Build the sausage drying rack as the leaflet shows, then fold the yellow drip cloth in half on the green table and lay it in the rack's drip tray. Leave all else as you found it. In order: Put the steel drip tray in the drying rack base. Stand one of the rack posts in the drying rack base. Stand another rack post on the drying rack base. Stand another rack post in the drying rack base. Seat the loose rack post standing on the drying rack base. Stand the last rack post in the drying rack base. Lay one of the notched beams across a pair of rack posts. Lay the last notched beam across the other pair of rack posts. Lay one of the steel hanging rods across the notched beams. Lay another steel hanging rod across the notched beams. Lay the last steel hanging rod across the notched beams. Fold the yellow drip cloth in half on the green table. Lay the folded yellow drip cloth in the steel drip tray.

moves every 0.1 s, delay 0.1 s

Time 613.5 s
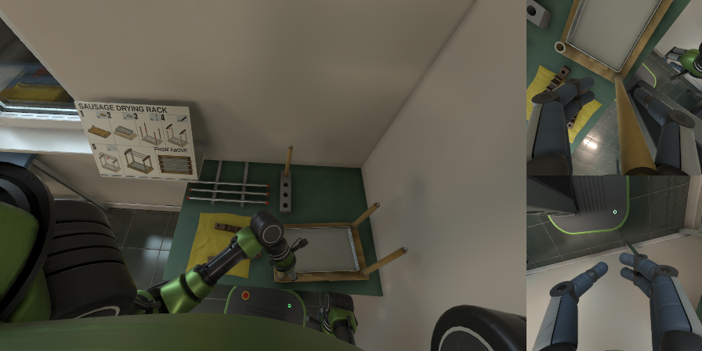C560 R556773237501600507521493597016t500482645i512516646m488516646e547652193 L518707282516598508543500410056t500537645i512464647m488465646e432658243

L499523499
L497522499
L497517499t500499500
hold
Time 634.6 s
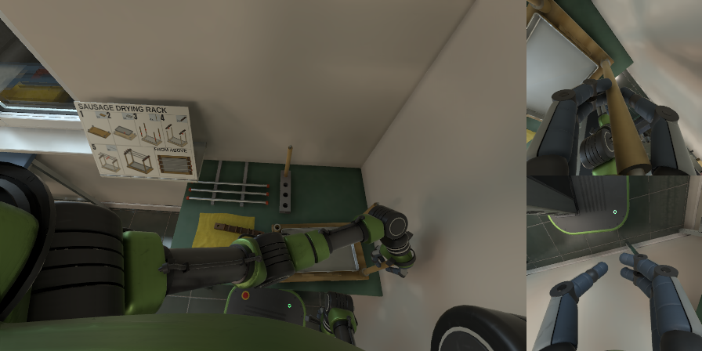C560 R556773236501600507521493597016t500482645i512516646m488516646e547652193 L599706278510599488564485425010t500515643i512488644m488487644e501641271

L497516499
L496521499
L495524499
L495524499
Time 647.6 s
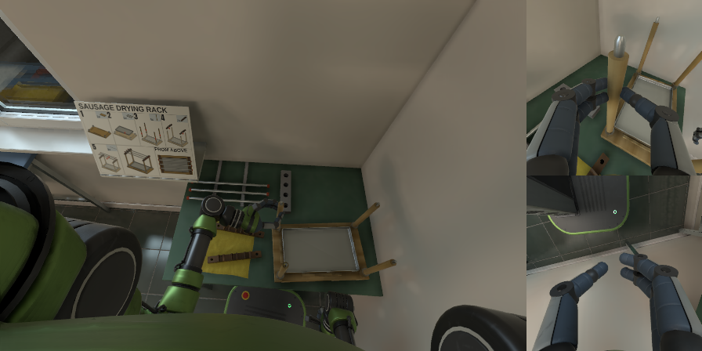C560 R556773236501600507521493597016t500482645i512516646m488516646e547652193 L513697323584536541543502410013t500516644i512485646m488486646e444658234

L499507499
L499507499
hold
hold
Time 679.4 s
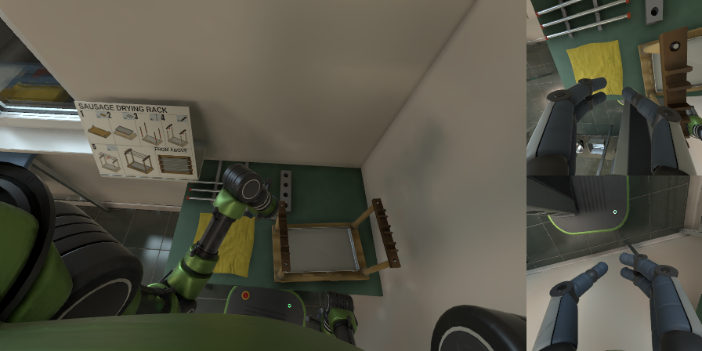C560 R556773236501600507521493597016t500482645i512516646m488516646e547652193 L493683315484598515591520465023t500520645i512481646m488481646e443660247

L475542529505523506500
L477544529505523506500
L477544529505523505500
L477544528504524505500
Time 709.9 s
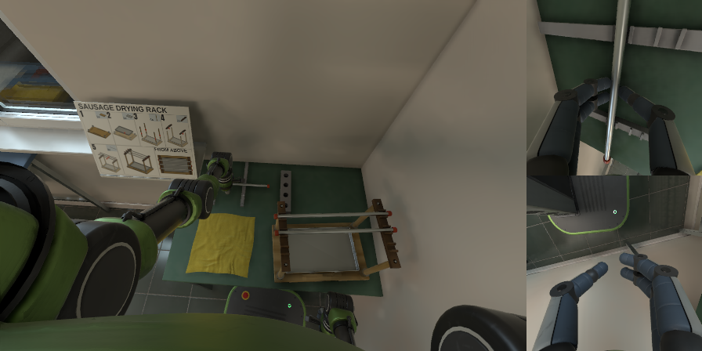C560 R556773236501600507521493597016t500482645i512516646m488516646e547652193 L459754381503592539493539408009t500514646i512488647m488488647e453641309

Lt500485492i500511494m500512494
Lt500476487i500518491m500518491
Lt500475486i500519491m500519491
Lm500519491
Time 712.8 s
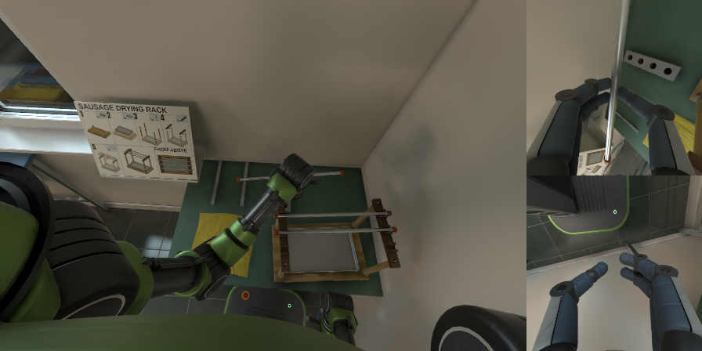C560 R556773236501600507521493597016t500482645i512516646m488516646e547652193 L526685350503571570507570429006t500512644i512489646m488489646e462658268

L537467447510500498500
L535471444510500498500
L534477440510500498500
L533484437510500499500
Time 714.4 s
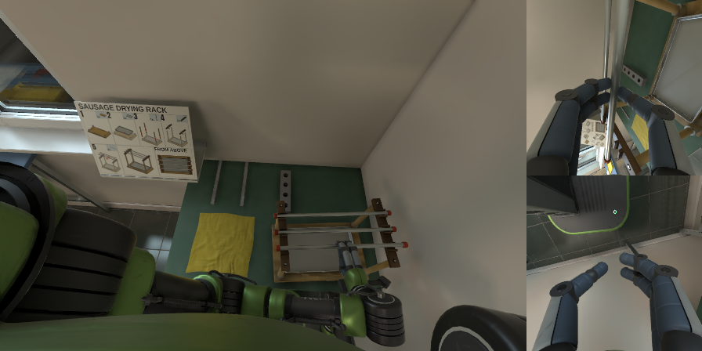C560 R556773237501600507521493597016t500482645i512516646m488516646e547652193 L557679286498543590501590457006t500512644i512489646m488489646e474656251

hold
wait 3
L498499501
hold
hold
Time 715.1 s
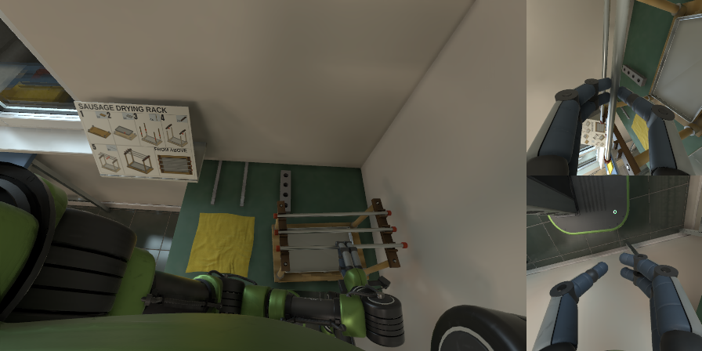C560 R556773236501600507521493597016t500482645i512516646m488516646e547652193 L557680286498543590501590457006t500512644i512489646m488489646e474656251

hold
L498505500
L498509500
L498513500
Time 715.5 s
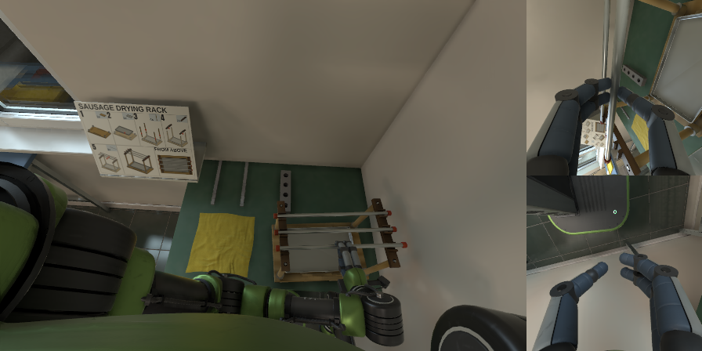C560 R556773236501600507521493597016t500482645i512516646m488516646e547652193 L557680286498543590501590457006t500512644i512489646m488489646e474656251

L499512500t500483492i500515493m500516492
L499512500t500494498i500505498m500506498
L499511500t500501500i500499500m500499500
Lt500502500i500498500m500498500
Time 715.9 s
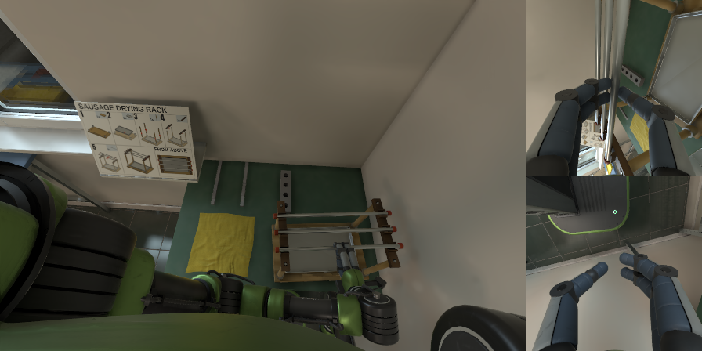C560 R556773236501600507521493597016t500482645i512516646m488516646e547652193 L557684286498542591501591458007t500513645i512489646m488489646e473656251

L499504500t500502500i500497500m500497500
L499501500t500501499i500498500
hold
Lt500499500
Lt500500501i500499500m500498500
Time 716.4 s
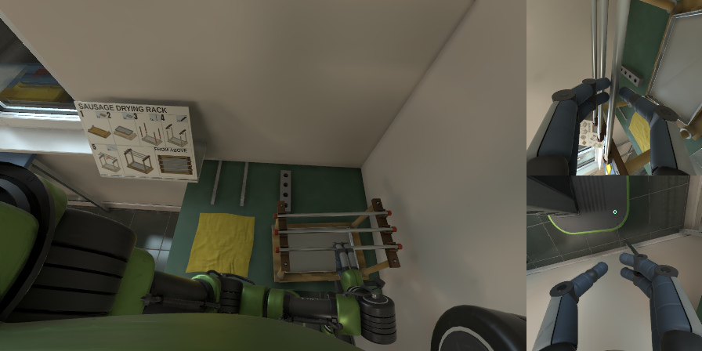C560 R556773236501600507521493597016t500482645i512516646m488516646e547652193 L557686286498543590501591457013t500515644i512486646m488486647e473657251

L499497495t500505501i500495500m500494500
L499493487
L500483478t500505500i500495500
L500471474
L500464477
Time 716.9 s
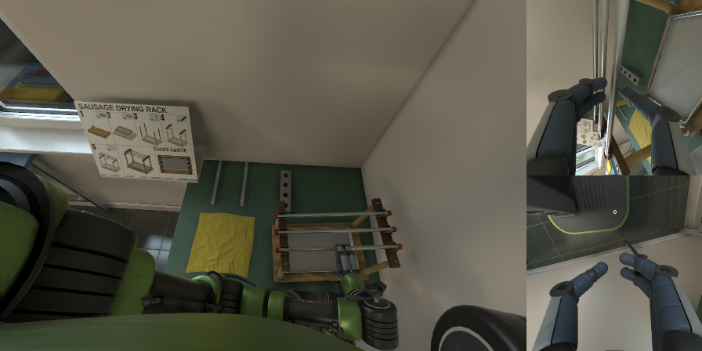C560 R556773236501600507521493597016t500482645i512516646m488516646e547652193 L557684283498543590501590457022t500520645i512481646m488481647e473656251

L499464485
L499472494
hold
L499493500
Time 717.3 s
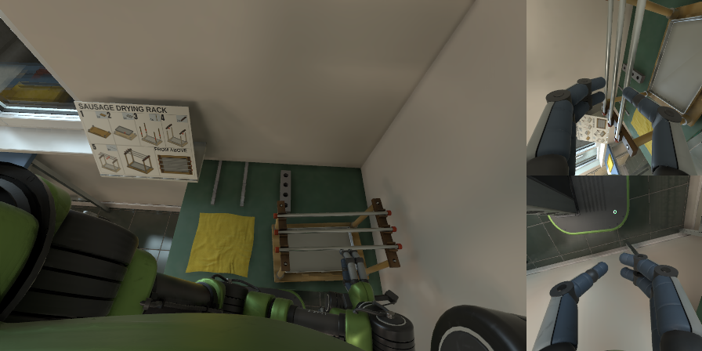C560 R556773237501600507521493597016t500482645i512516646m488516646e547652194 L557673277499543590501590457024t500521645i512480646m488480647e476655249

hold
hold
hold
hold
B494506506
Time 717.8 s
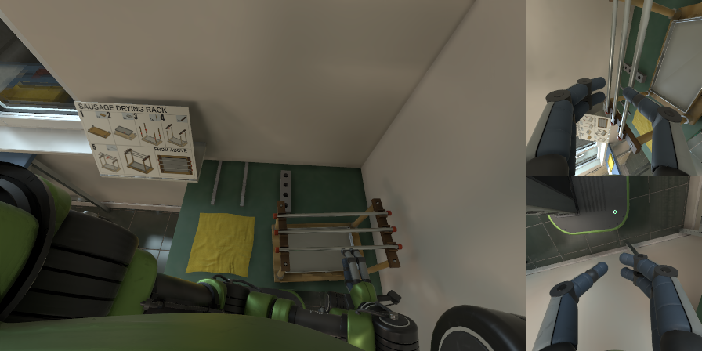C560 R556773236501600507521493597016t500482645i512516646m488516646e547652193 L557671277498543590501590457024t500521645i512480646m488480647e476655249

B484516516
B472527528
B463535537
B458540543
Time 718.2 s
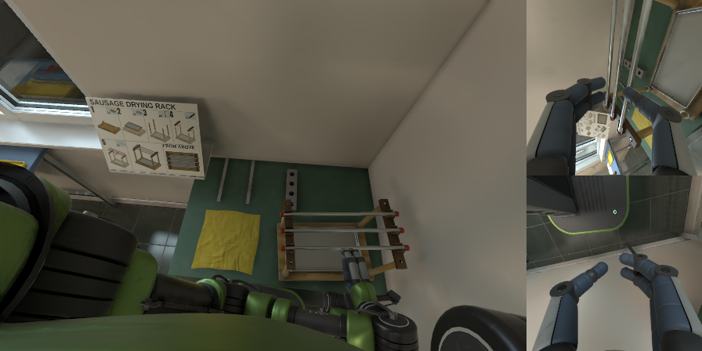C560 R554773235501600507521493597016t500482645i512516646m488516646e544652191 L555672277498543590500590457024t500521645i512480646m488480647e472655247

L495498497501500500500 B456542544
B459539542
B465533535
B475524526
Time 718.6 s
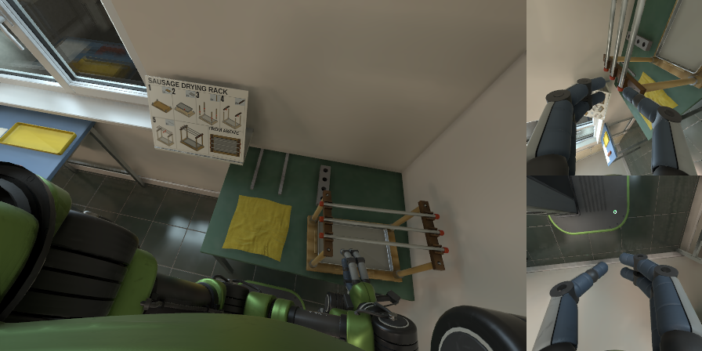C560 R557773237502600507521493597016t500482645i512516646m488516646e549652194 L558671278498542591501591458024t500521645i512480646m488480647e479655249

B487513514
L505502503
hold
hold
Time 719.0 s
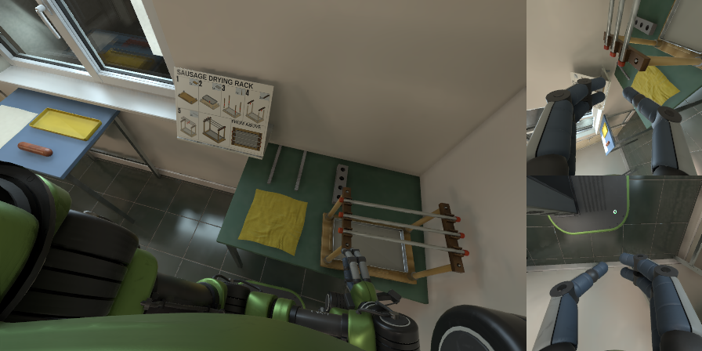C560 R558773238502600507521493597016t500482645i512516646m488516646e549652195 L558671278498542591501591458024t500521645i512480646m488480647e479655250

hold
hold
hold
hold
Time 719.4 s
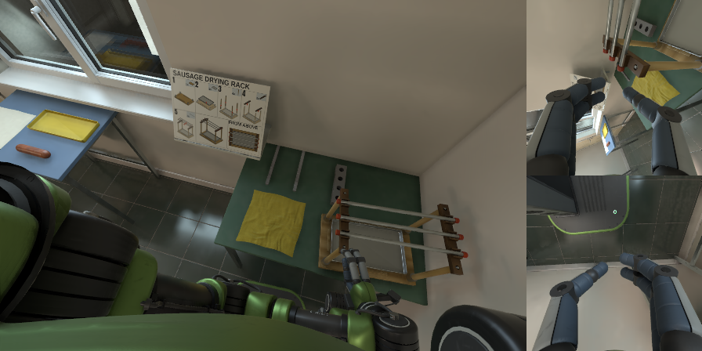C560 R555773236501600507521493597016t500482645i512516646m488516646e546652193 L557672277498542591500591458024t500521645i512480646m488480647e475655248

hold
hold
hold
hold
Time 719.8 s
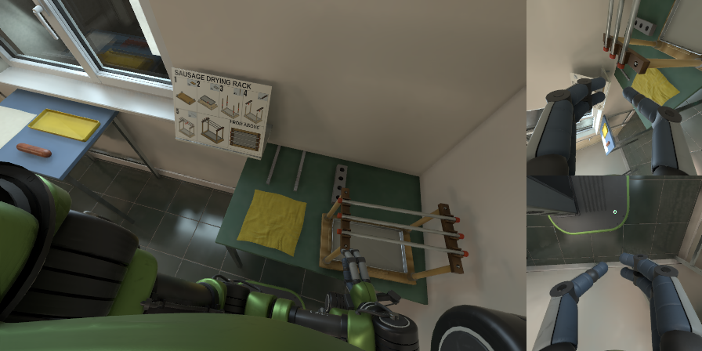C560 R556773237501600507521493597016t500482645i512516646m488516646e547652194 L557671277498542591500591458024t500521645i512480646m488480647e477655249

hold
L497500500t500502500i500499500m500499500
L493505504498501500500t500510500i500491500m500490500
L487511511496501500500t500513500i500487500m500487500
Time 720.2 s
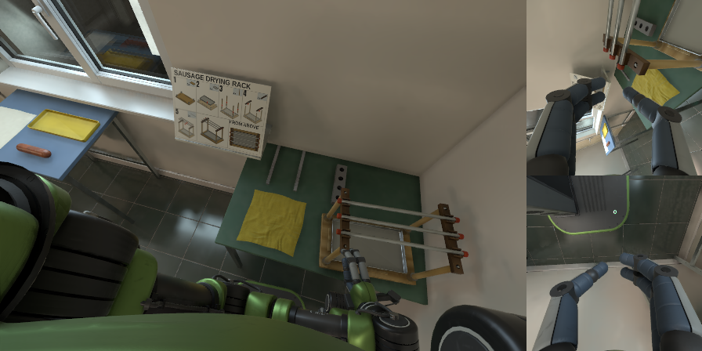C560 R556773236501600507521493597016t500482645i512516646m488516646e547652193 L557672277498542591500591458024t500521645i512480646m488480647e476655249

L478521520492503501500i500489500
R499499502t500496500i500505500m500505500 L470529529489503502500
R497496507t500487500i500514500m500514500 L463537535486505502500
R495492515501500500500t500484500i500517500m500517500 L459540538485505502500
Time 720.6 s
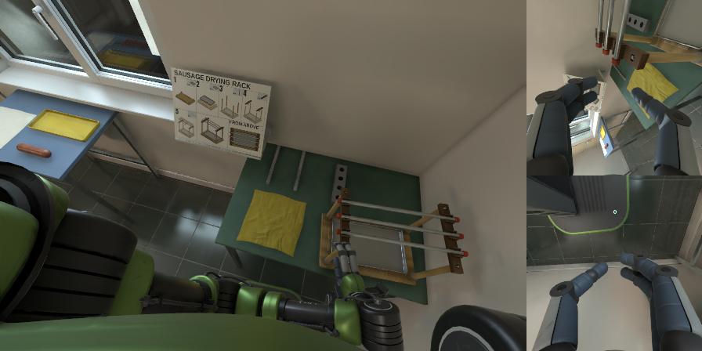C560 R556773237501600507521493597018t500482645i512516646m488516646e547652193 L552677283500548588498588452049t500533645i512468647m488468647e469657252

R492487526m500513500 L457542539485505502500
R489483534502501500500i500507500 L457542539485505502500
R486479542503501499500 L457543539484505502500
R483477544503501499500 L457543539484505502500
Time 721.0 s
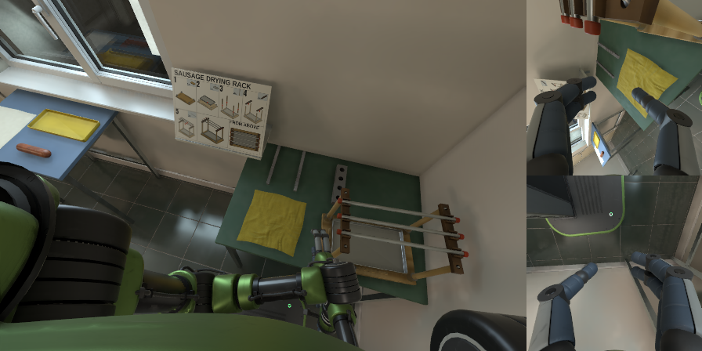C560 R555770243502600508521492597048t500467645i512532646m488532647e552653194 L539691295503562578493578438050t500534645i512467647m488467647e455660255

R480475547503500498500 L457543539484505502500
R478474547503500498500 L457543539485505502500
R477474548503500498500 L457543539485505502500
R477475549503501498500 L457543539485505502500
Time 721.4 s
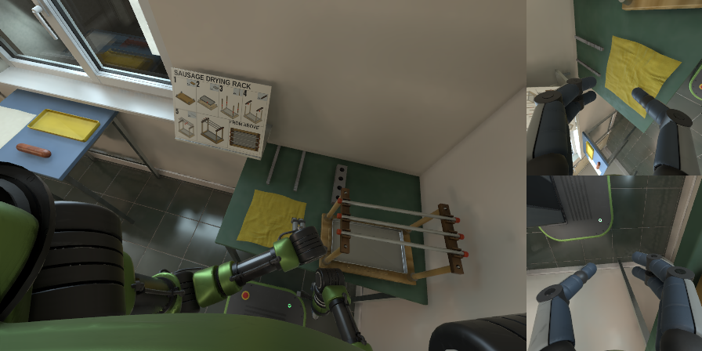C560 R549762258504599511522488597050t500466645i512533646m488533647e558655199 L526706308505576565487565425050t500534645i512467647m488467647e445660253

R478479551502501498500 L458543539484505502500
R481482552502502498500 L458542540484505502500
R484486554502502499500 L458542540484505502500
R487489556502502499500 L458543539485505502500
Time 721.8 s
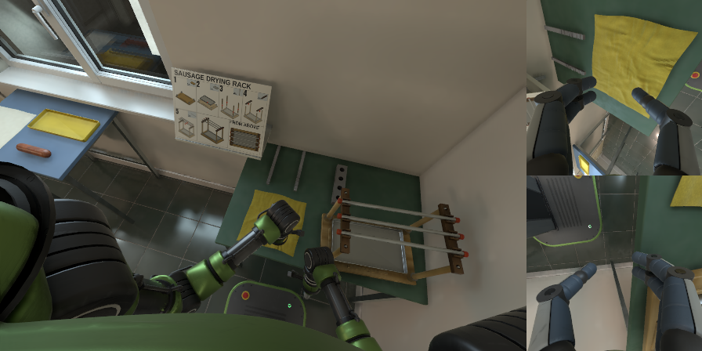C560 R542755275506599514523485596050t500466645i512533646m488533647e560658209 L512720321507586550481550416050t500534645i512467647m488467647e446660253

R490492557502502500500 L458543539485505502500
R491493558501502500500 L459543539485505502500
R492493558501503501500 L460540537485505502500
R492493558501503501500 L463537534486505502500
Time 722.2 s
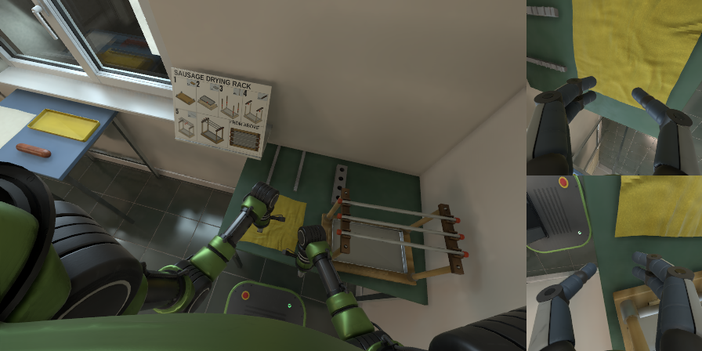C560 R539752293507598516525483595050t500466645i512533646m488533647e557660224 L499735333507594534475534409050t500534645i512467647m488467647e452660260

R493493557502503501500 L471529527489504502500
R493493555 L479520519493503502500
R494493552502502501500 L488512510
R495493547501502501500 L493506504498500501500
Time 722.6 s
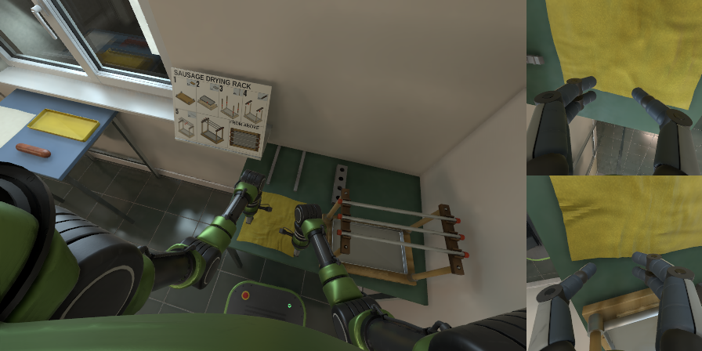C560 R536750312507598517528482594050t500466645i512533646m488533647e553659240 L489746343507598520470521407050t500534645i512467647m488467647e457657274

R496494537501502501500
R497495528501502501500
R499497517
R500498509
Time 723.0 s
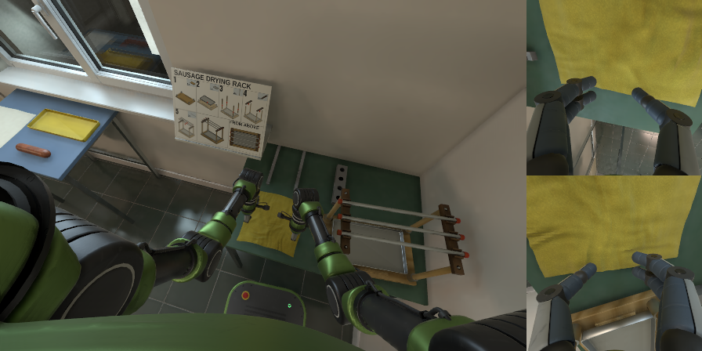C560 R535748326506598517530482594050t500466645i512533646m488533647e551657253 L487747344506598518470519407050t500534645i512467647m488467647e457657276

R500498503
hold
hold
hold
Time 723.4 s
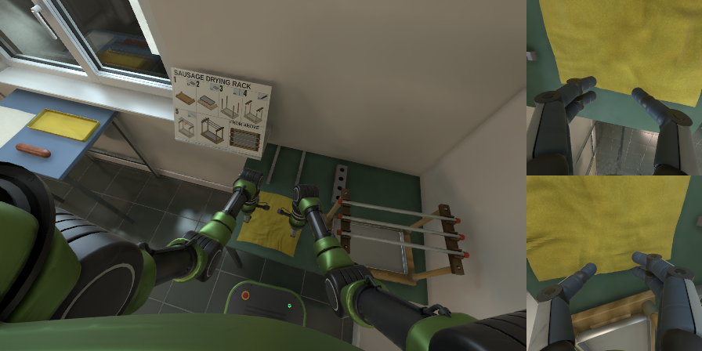C560 R535747328506598518531481593050t500466645i512533646m488533647e551656256 L487747344506598518470519407050t500534645i512467647m488467647e457657276

R500500499
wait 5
R500499498 L501499499
L501499498
hold
hold
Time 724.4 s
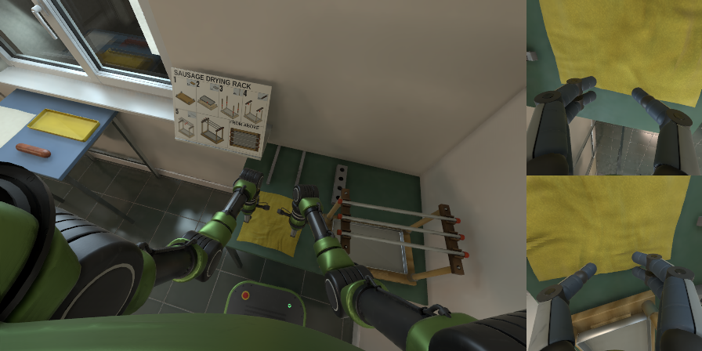C560 R535747328506598518531481593050t500466645i512533646m488533647e551656255 L487747344506598518470519407050t500534645i512467647m488467647e457657277

hold
hold
R500504499497499501500 L499504499497500501500
R500510498494499502500 L498510498494500502500
R501517498491498503500 L497517497491500503500
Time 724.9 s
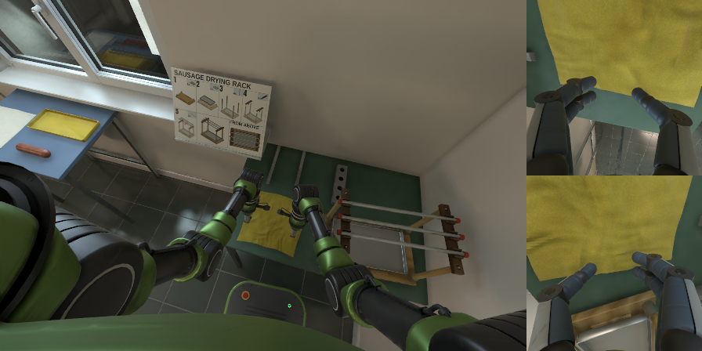C560 R535748328505598517531483594050t500466645i512533646m488533647e551656256 L487748344506598517470518406050t500534645i512467647m488467647e458657277

R501522498489499503500 L497522497489499504500
R501522499490499503500 L498522498490499504500
R500518499492500502500 L499518498492499503500
R500511498 L499511498
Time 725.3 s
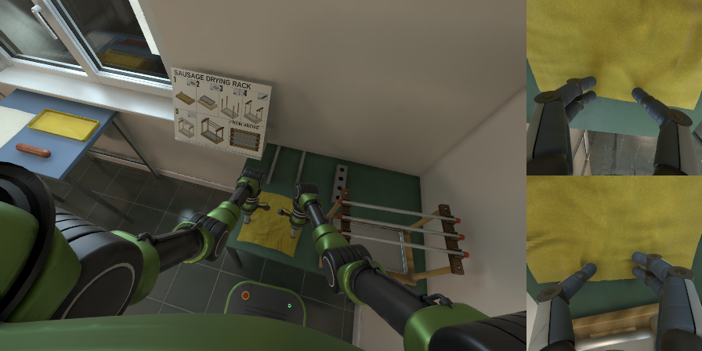C560 R535755327502600505530494595050t500466645i512533646m488533647e550652267 L486755343501600505470506405050t500534645i512467647m488467647e462652287

R500504498498500501500
R500503497
Lt500501501
Rt500498501
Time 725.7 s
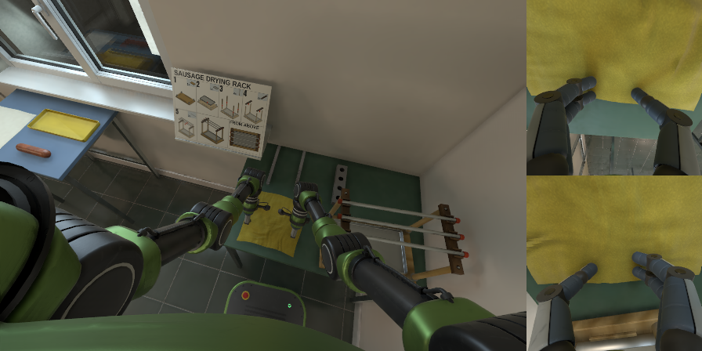C560 R535756328501600502530498595049t500467645i512533646m488533646e549649274 L486756343500600502470502405049t500533645i512467647m488466647e464649294

Lm500501500
Rt500502500i500498500m500498500 Lt500498501i500502500m500503500
R501503500t500509499i500493499m500493499 L500503499t500491499i500508499m500508499
Rt500516497i500488498m500488498 L500503500t500484496i500513497m500513497
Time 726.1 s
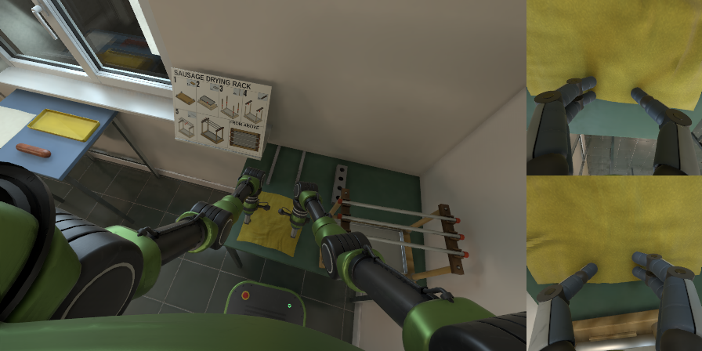C560 R535756328500600502530498595049t500467645i512533646m488533646e549649275 L486756343500600502470502405048t500532645i512468647m488467647e464649294

R501503502t500518495i500486497m500486497 L501503502t500482495i500514497m500514497
R501502503502500499500t500516496i500488498m500486498 L502502505t500482496i500511498m500512498
R501501501t500511497i500490498m500487498 L502501504t500488497i500509498m500510498
R501501500t500507499i500492499m500488498 L501500501t500492499i500508499m500509499
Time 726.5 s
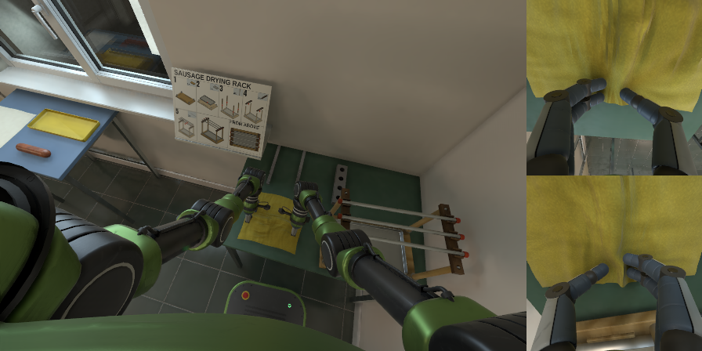C560 R535757329501600503530497595019t500485641i512519644m488523644e549648276 L486757344500600502470502405017t500515641i512482644m488481644e465648295

Rt500489505i500506503m500502502 L500500500502500499500t500497501i500504500m500505500
R501500499t500492505i500504503m500503502 L500500500t500497501i500503501m500505500
R501500500t500499502i500499501m500499501 L500500501t500499501i500501501m500503500
Rt500508498i500493498m500493498 L501500503t500496499i500503500m500505499
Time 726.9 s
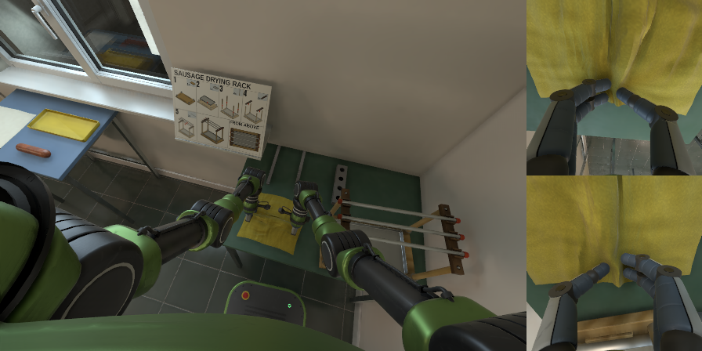C560 R536757330501600504530496595017t500485643i512518645m488520645e549648276 L487757344501600504470504405008t500511641i512488644m488485644e465648295

R501502501501500500500t500511496i500489497m500489497 Lt500497500i500502500m500503500
R502501503t500511496i500490497m500490497 L501500504t500492498i500505499m500506499
Rt500508497i500492498m500492498 L501500503501500500500t500492498i500505499m500506499
R501500501t500505499i500494499m500494499 L501500502t500492497i500506498m500506498
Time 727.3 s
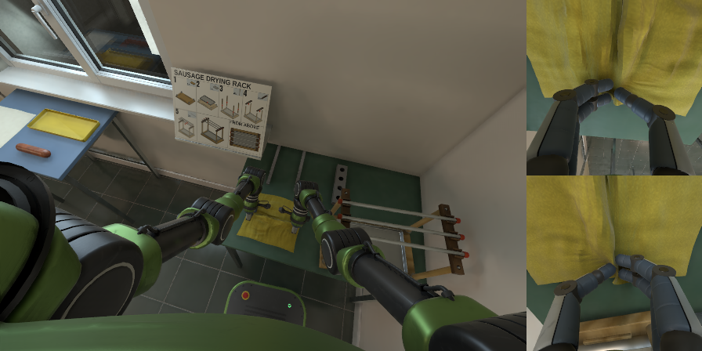C560 R536757330501600504530496595000t500494640i512509643m488512643e549647276 L487757345501600504470504405000t500507641i512491643m488490643e465648296

R501500501t500505499i500494499m500494499 L501499501t500493498i500505499m500506499
R501500501t500506498 L501499501i500505499m500506499
R501500502501500500500t500507497i500494498m500493498 L501500502t500494498
Rt500508497i500493498 L501500503501500500500t500493497i500504499m500508498
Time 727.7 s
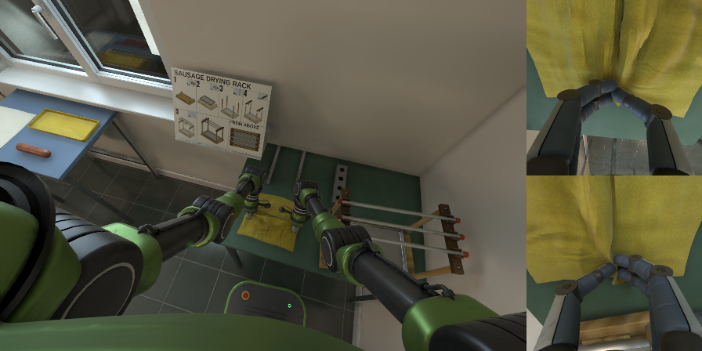C560 R536757331501600504530495595000t500493641i512508644m488511644e549647278 L487757346501600505470505405000t500505641i512496643m488492644e466647298

Li500504499
R501500500 Lt500493497m500506498
Ri500493497m500493498 Lt500494498i500502499
Rt500509497 Lt500495499i500501500m500504499
Lt500496499m500503499
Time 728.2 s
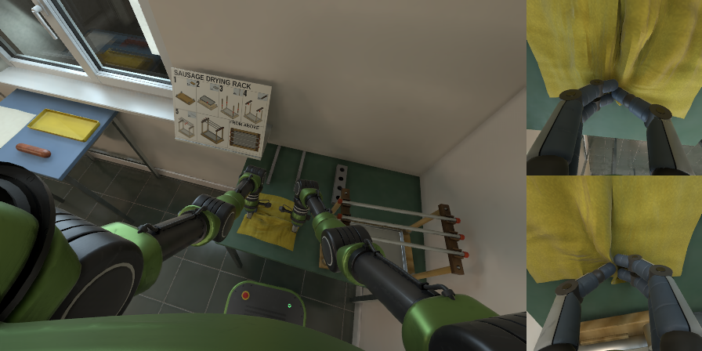C560 R536757332501600505530495595000t500493641i512508644m488510644e549647278 L488757347501600505470505405000t500505642i512497643m488493644e466647298

Rt500511495i500491496m500491496 Lt500495499m500504499
Rt500512494i500489496m500489496 Lt500489495i500507497m500510496
Ri500488495 Lt500487493i500509496m500512495
Rt500513494 L499500499t500487493
R501499499m500489495 L499499499t500487493
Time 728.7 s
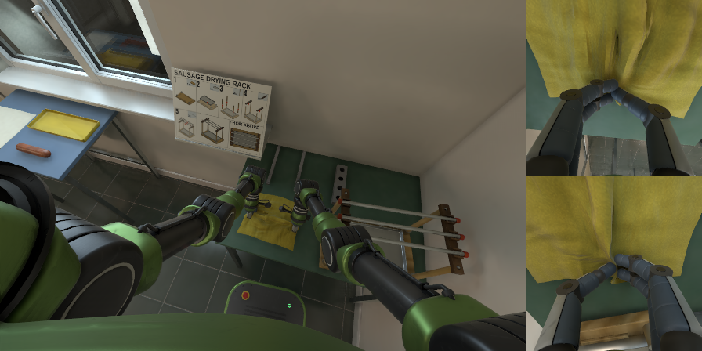C560 R536757332501600505530495595000t500494642i512509645m488510645e549647278 L488757347501600505470505405000t500504642i512497643m488493645e466647298

R501496499502500499500 L499495499502500499500
R501490498504500498500 L499490499503500499500m500512495
R500485497505500498500 L499485498505500498500
R499480497507500498500 L499481497507500498500
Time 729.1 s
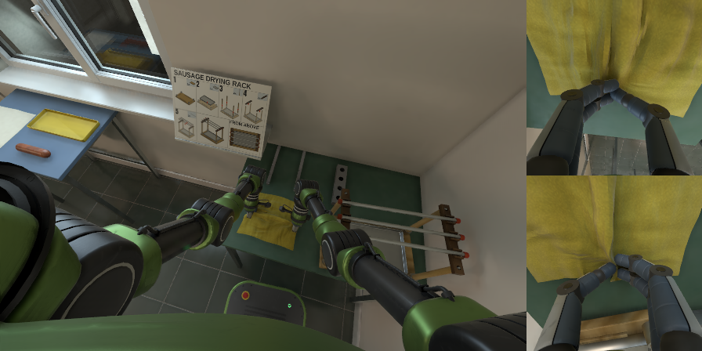C560 R536756331502600506529493595000t500494642i512509645m488510645e549648274 L487756347502600507470507405000t500503641i512498643m488493645e464649294

R499481497506500498500i500487494 L500481496507500498500t500488494i500508496m500512495
R500484498505500498500 L500484497506500499500
R500489499504500499500 L500489499
R501494500t500513493 L500494500
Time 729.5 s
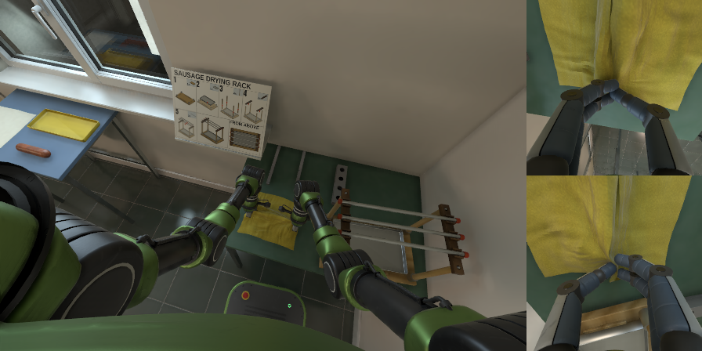C560 R536750331504599513529486595000t500494642i512509645m488510645e550654264 L487750347504599514470514406000t500503642i512498643m488494645e460654284

Li500509496
hold
Lt500487493
hold
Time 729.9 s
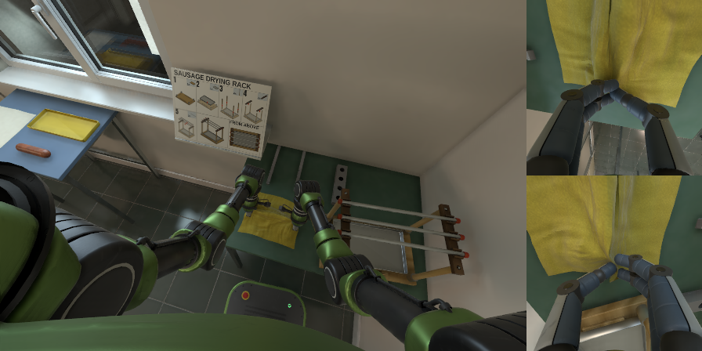C560 R536749331504599515529484594000t500494642i512509645m488510645e550654261 L487749347504599515470515406000t500503642i512498643m488494645e460654282

hold
Lm500512494
hold
hold
